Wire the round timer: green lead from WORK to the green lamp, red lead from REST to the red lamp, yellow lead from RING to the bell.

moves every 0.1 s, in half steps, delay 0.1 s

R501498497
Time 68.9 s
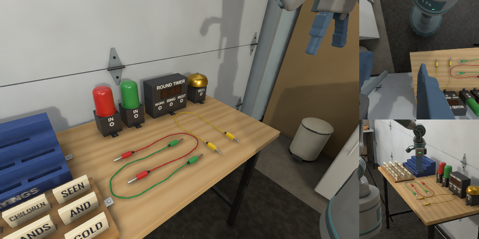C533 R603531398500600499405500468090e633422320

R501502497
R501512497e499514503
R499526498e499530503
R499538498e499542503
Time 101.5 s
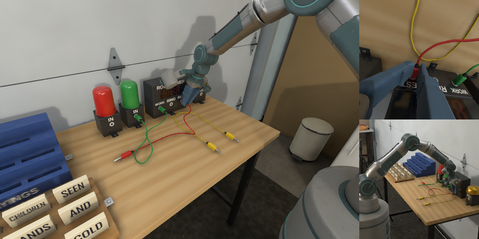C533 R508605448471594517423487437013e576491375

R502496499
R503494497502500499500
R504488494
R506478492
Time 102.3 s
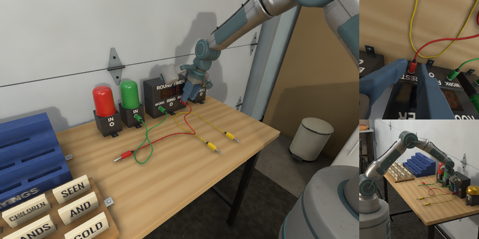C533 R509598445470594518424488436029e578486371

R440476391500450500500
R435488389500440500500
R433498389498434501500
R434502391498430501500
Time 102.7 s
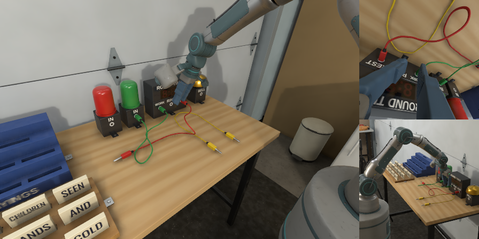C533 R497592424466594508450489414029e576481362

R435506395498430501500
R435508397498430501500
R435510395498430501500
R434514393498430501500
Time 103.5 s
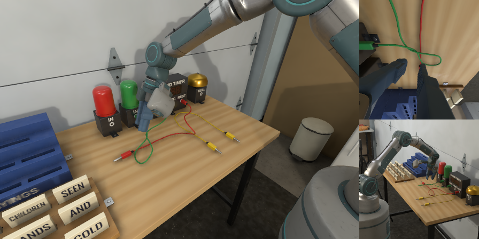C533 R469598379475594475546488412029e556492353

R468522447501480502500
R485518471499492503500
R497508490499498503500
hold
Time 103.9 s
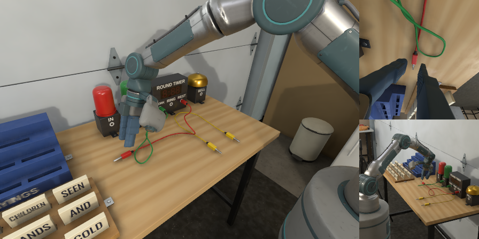C533 R461603367480594471561488422029e549498350

hold
R502496499500500500500
hold
hold
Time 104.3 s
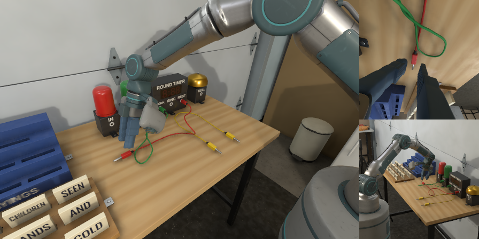C533 R461604367480593470561489422029e549498350

R500500500500496500500
R496504499500494500500
R492516496498492501500
R493526490498492501500
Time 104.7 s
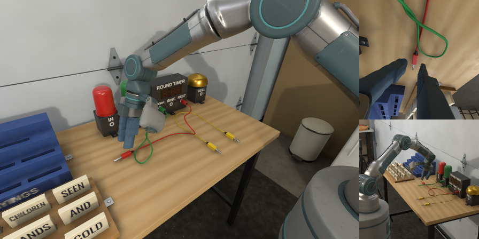C533 R460605367481593470563488423029e548500350

R494534489500492500500
R498532492500492500500
R504526499
R508518504
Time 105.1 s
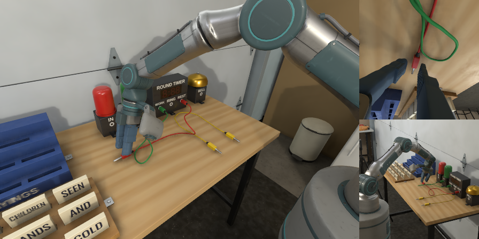C533 R458611366483593468568488428029e545505351

R510510505
R513504506
R513502506
R508500506500500500471
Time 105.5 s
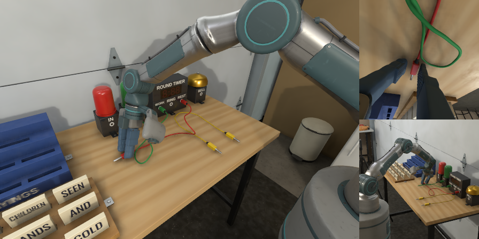C533 R460615367483593468568487428029e545506352

R505498503
hold
hold
hold
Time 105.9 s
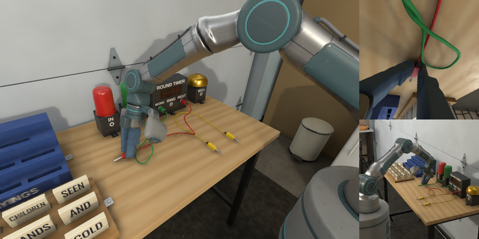C533 R460615368483593468568487428014e545506353

R502490499
R499480498500504500500
R496460495501522502500
R493446492501542502500
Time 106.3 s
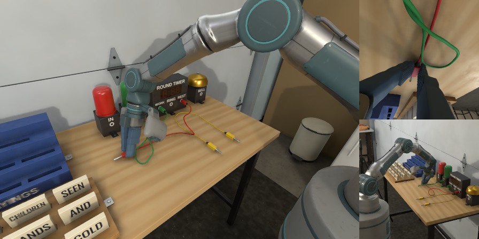C533 R460614368483593468567487427014e545505352

R494444494500556500500
R495456497500564500500
R495464504500568500500
R496466506501570502500
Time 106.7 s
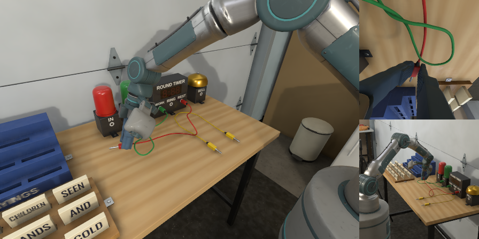C533 R459604367472593477535487407014e551495348

R494472513501570502500
R492480520500568500500
R487492525500566500500
R486500528501566502500
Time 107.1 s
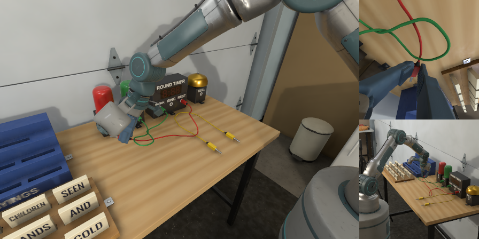C533 R457599370465593493484487402014e554488343

R488506527501566502500
R487508525501562502500
R483512526503554501500
R483516526502546499500
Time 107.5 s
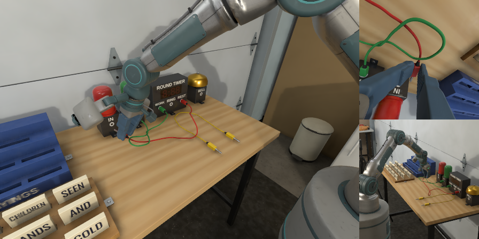C533 R454600376466593510441487421014e552490341

R485514524500528500500
R487512519
R494504513
hold
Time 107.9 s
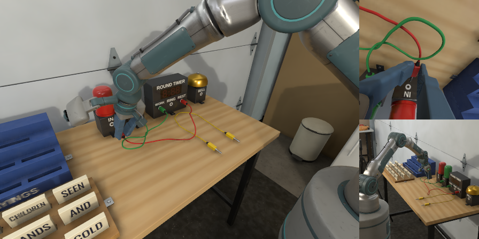C533 R450604381469594518425488435014e547496342

hold
hold
R492498509
R483498520499498498500
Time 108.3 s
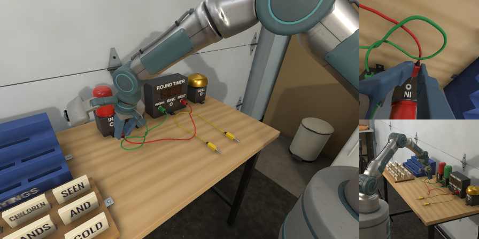C533 R449604382469593518425487435014e547496342

R479498526
R481496525
R487496519
R490496516
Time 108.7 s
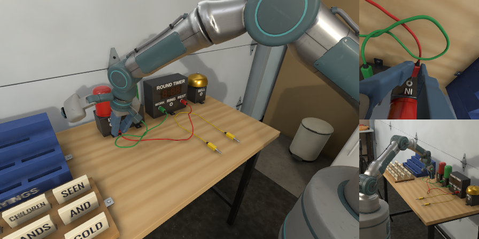C533 R445605387470594517425488434014e544502345

R490496514
R488496516
R488496516
R487496519
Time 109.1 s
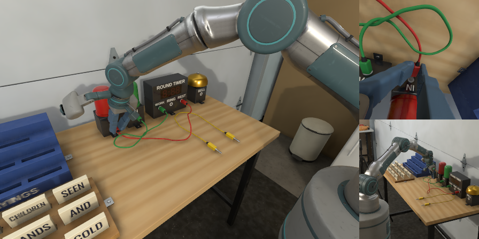C533 R442605390470594517425488435014e543506347

R484496522
R486496521
R484496522
R483496520
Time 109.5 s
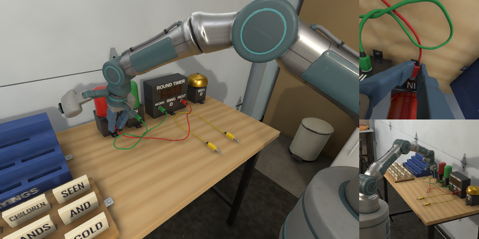C533 R440605392471594516425488435014e541510348

hold
R493494511
hold
hold
R497494505
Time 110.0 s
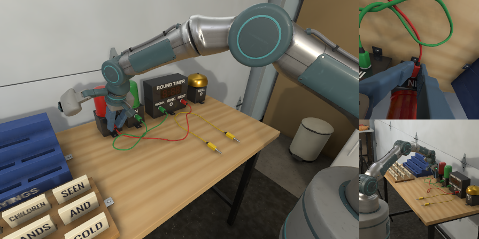C533 R439605394471594516425488435014e540512349

R502494499503500503516
hold
R504496499
hold
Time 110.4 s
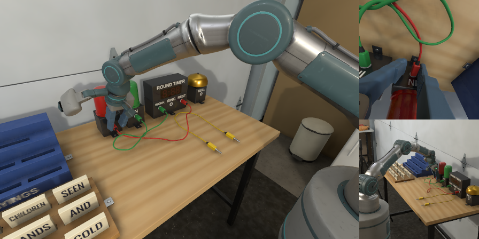C533 R439605394470594517425488435030e540510349

R505494496
R505488496
R506478494500498500500
R513460487500496500500
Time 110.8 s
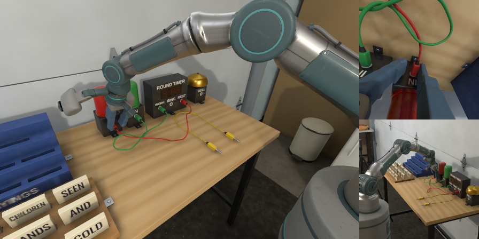C533 R439604394470594517425488434030e541509348

R529448485500492500500
R561450489500472500500
R594462497500452500500
R602476503500442500500
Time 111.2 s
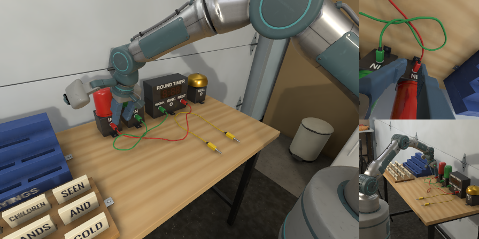C533 R448595392467594513436488424030e547499347

R595486503499440498500
R589494503499438496500
R587496504499436498500
R587498504499432498500
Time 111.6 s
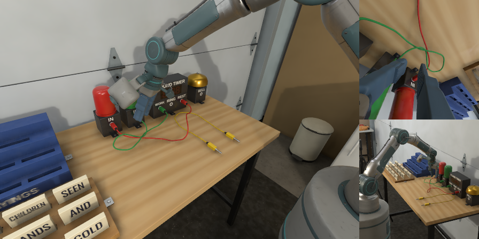C533 R468592392465594498475489404030e561486350

R587500504499430498500
R585500504499430498500
R585502504499428496500
R583502505499428496500
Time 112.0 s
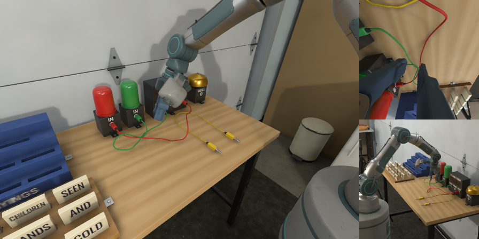C533 R485592394470593481526489404030e568482356

R583504505499428498500
R583504505499430498500
R582504507499430498500
R585506509499428496500
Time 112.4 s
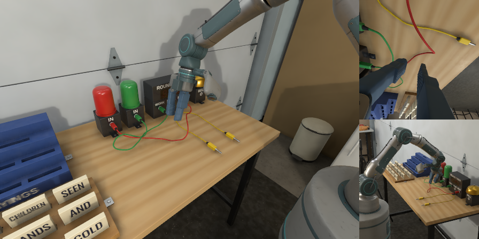C533 R502593395483594469570489430030e572482360

R585506509499428496500
R587508508499428498500
R589508509501428497500
R594508512501430497500
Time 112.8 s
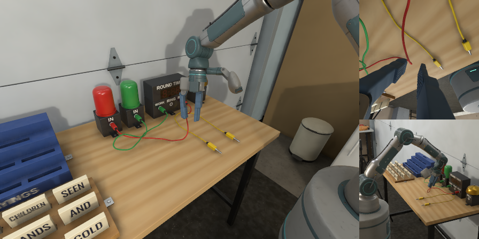C533 R520595397501593464596489475030e575483364

R597510513501430497500
R604514517501428497500
R608516516501430497500
R604520517501438497500
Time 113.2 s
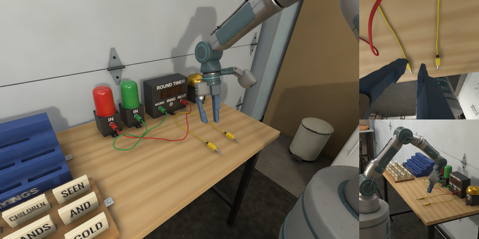C533 R541598400519594470596489526030e579480364

R593520514501450497500
R566520510501468497500
R538516507501484497500
R516510503
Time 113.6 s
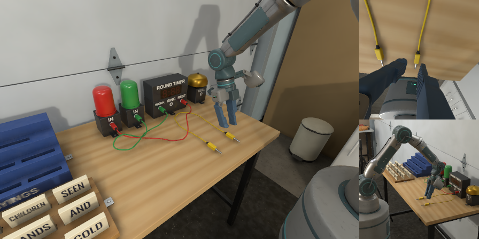C533 R557603403527594477583489554030e583477364

hold
hold
hold
R502510499
R501524502500498500500
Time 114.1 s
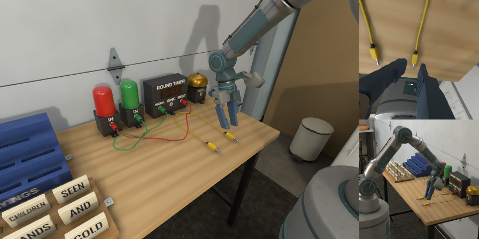C533 R558604403528593478583488555030e583478364

R501534502
R501536502500498500500
R502532499
R502526499
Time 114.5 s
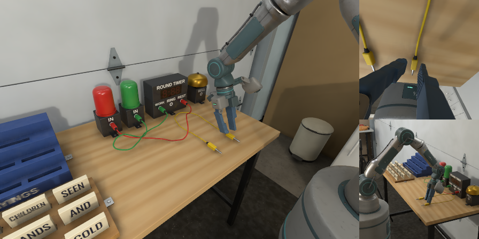C533 R558610404529593478582488556030e581481367

R502516499
R502508499500500500471
R502502499
hold
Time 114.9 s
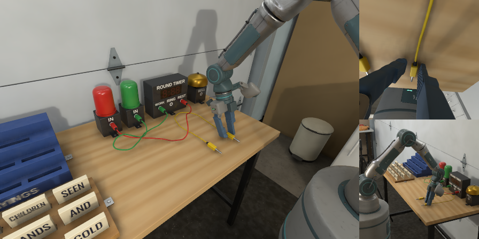C533 R558615404529593478582488556030e579484369

hold
hold
hold
R502496499
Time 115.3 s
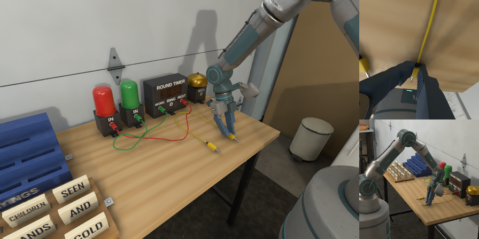C533 R558615404529593478582488556013e579484369

R502490499
R499478498500502500500
R494456500502520499500
R484440501500540500500
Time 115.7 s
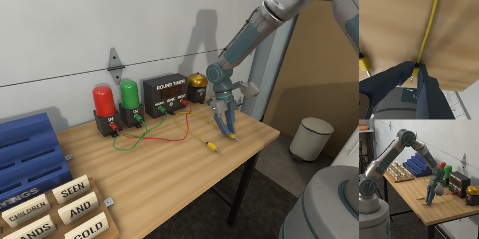C533 R558613404529593478582488556013e579483369

R473444502501556502500
R466456505499564503500
R462468506498566501500
R462476506498566501500
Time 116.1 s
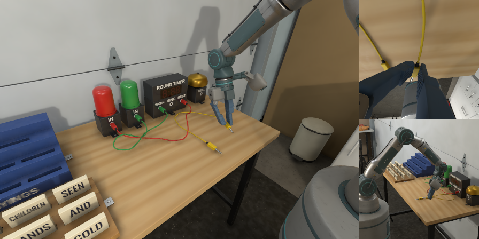C533 R552603405519594470597488521013e583480367

R462482506500566500500
R463484508501566502500
R461486510501568502500
R463488510499568503500
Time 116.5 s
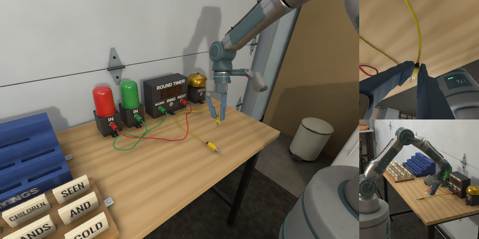C533 R543599406503594465595487473013e585480368

R464492512499566503500
R464494512501566502500
R464494512501566502500
R466494511501566502500
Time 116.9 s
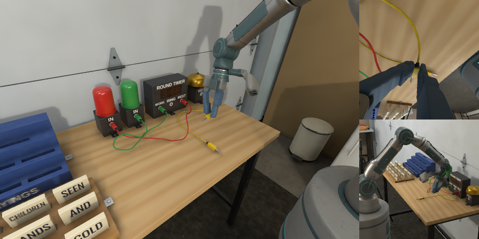C533 R535597409485593468570487430013e587479368

R466496513501566502500
R465498515501566502500
R466500517503568501500
R466500517503568501500
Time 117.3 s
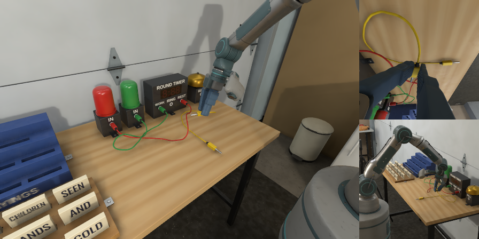C533 R527597412471593479528487405013e588476366

R466500517501566502500
R464502520501566502500
R465504522501566502500
R463506522503566501500
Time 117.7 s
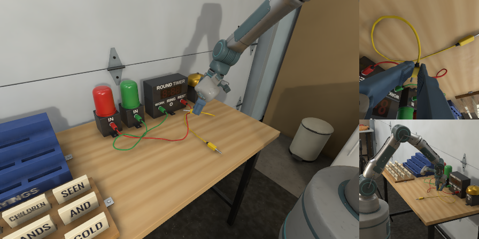C533 R519598416465594496479488403013e586475363

R464508526503564501500
R465510528503558501500
R469514529501548504500
R473514528501536504500
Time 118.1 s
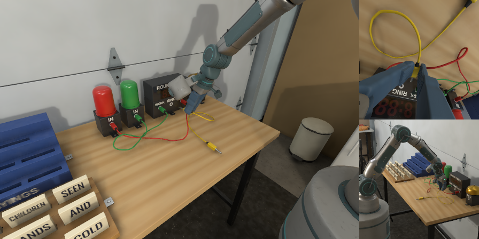C533 R511601422467594513437488423013e581477361

R480514521501520502500
R485510518
R495504510
hold
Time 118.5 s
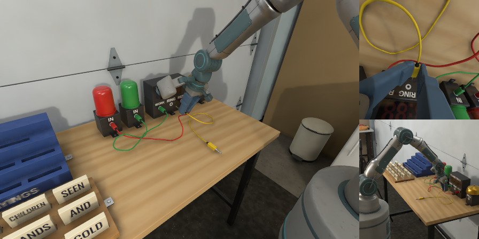C533 R506604427469593518425488435013e576482364

hold
hold
hold
hold
R490498509500502500500
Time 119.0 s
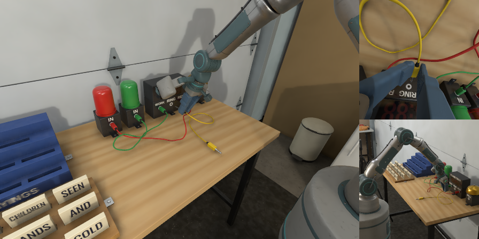C533 R506604427469593518425488435013e576482364

R481498521500504500500
R478500524
R482498523503502501500
R487496517
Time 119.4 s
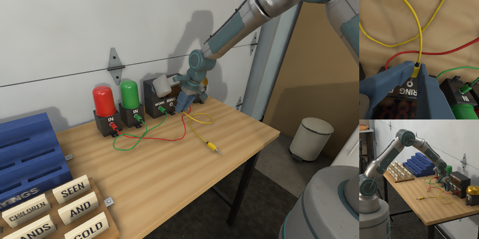C533 R502605432470593519424488436013e574485366

R490496514
R488496514
R488496516
R487498517
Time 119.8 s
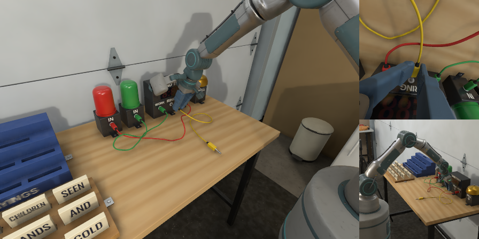C533 R499605435469593520423488437013e572487367

R487498519
R486498521
R483496524
R481496525
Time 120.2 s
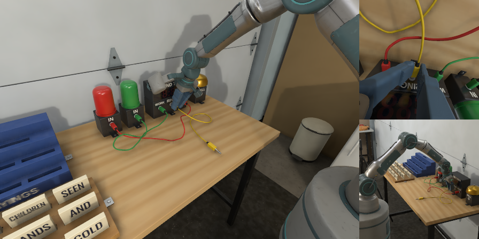C533 R497605437470594519424488437013e571490369

R483498520
hold
hold
R496496506
R501496502503500501516
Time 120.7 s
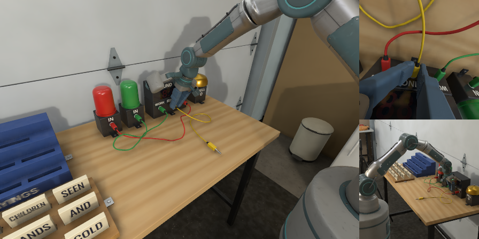C533 R496605439470594518424488437013e569492371

R500496500
R500496500
hold
hold
